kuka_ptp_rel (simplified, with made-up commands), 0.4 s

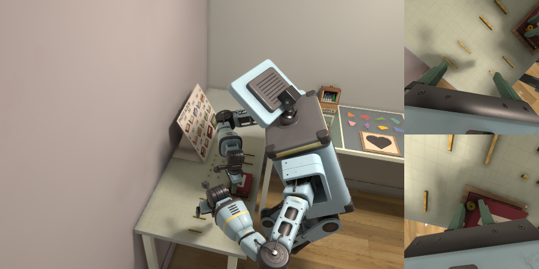R joints 100 7 -91 115 -107 94 84, 321 39 42, 1 0 -100, 40 -92 0, 32. L joints 93 74 -68 131 -92 73 -12, 407 259 113, 14 -32 -94, -92 -38 -1, 106. Torso joints 401. Base. Camera 333 1130 1222, 10 -78 -61, -99 -13 0

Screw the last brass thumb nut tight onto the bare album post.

R: PTP_REL {A1 1.53, A2 0.19, A3 2.26, A4 1.23, A5 2.48, A6 1.78, A7 1.63}
